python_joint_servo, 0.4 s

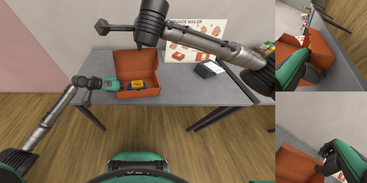R joints 92 29 -72 119 25 -96 75, 544 -8 1072, 49 0 -87, 87 0 49, 31, tips 15 24 125, 21 70 126, 4 70 126, -12 70 121, -27 73 109. L joints 21 35 -19 111 66 -64 -70, 504 122 805, 46 -10 -88, -3 99 -12, 16, tips 15 -29 124, 20 -61 126, 4 -61 125, -13 -60 122, -28 -61 110. Torso joints 211. Base. Head 0 43. Camera 152 0 1252, 61 0 -79, 0 -100 0
right.servo_j([1.614, 0.508, -1.260, 2.081, 0.434, -1.671, 1.317])
right.gripper.move(0.031)
right.move_thumb(0.015, 0.024, 0.125)
right.move_index(0.021, 0.070, 0.126)
right.move_middle(0.004, 0.070, 0.126)
right.move_ring(-0.012, 0.070, 0.121)
right.move_little(-0.027, 0.073, 0.109)
left.servo_j([0.370, 0.613, -0.325, 1.944, 1.152, -1.118, -1.220])
left.gripper.move(0.016)
left.move_thumb(0.015, -0.029, 0.124)
left.move_index(0.020, -0.061, 0.126)
left.move_middle(0.004, -0.061, 0.125)
left.move_ring(-0.013, -0.060, 0.122)
left.move_little(-0.028, -0.061, 0.110)
torso.move(0.211)
base.move(0.000, 0.000, 0.000)
head.move(0.001, 0.751)

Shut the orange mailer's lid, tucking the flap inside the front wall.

right.servo_j([1.659, 0.406, -1.144, 1.777, 0.724, -1.672, 1.127])
right.gripper.move(0.035)
right.move_thumb(0.015, 0.021, 0.125)
right.move_index(0.021, 0.073, 0.126)
right.move_middle(0.004, 0.073, 0.126)
right.move_ring(-0.012, 0.073, 0.122)
right.move_little(-0.027, 0.075, 0.109)
left.servo_j([0.366, 0.631, -0.304, 2.005, 1.155, -1.150, -1.171])
left.gripper.move(0.048)
left.move_thumb(0.015, -0.015, 0.124)
left.move_index(0.020, -0.078, 0.125)
left.move_middle(0.004, -0.078, 0.125)
left.move_ring(-0.013, -0.078, 0.122)
left.move_little(-0.028, -0.080, 0.109)
